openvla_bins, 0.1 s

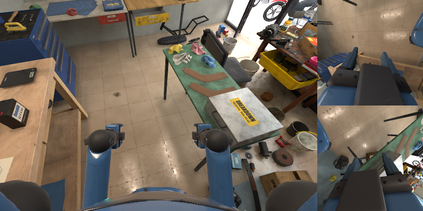R 188 136 686, 0 10 100, 0 -100 10, 70. L -190 137 687, 0 9 100, 0 100 -9, 70. Base. Head 0 54. Camera 1648, 0 -58 -81

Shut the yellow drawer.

128 128 128 128 128 128 190 128 128 128 128 128 128 191 128 132 136 128 128
